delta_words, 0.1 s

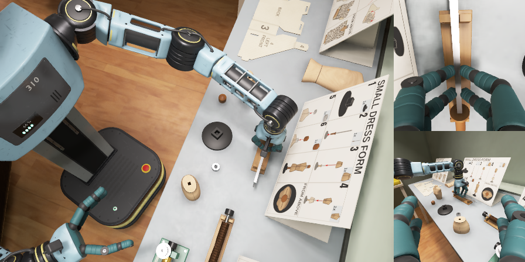R -227 695 84, 84 12 53, 52 13 -85, 112, tips 19 -66 131, 19 66 131, -19 66 131, -19 -66 131. L 172 923 345, 0 100 0, -92 0 39, 2, tips 19 7 129, 19 -12 129, -19 -10 129, -19 9 128. Base. Camera 961, -5 92 39, 100 6 0

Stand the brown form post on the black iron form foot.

R right 0 tipaway 0 L left 1 up 25 tipleft 1 close 2t500487494i500519490m500517492r500484491
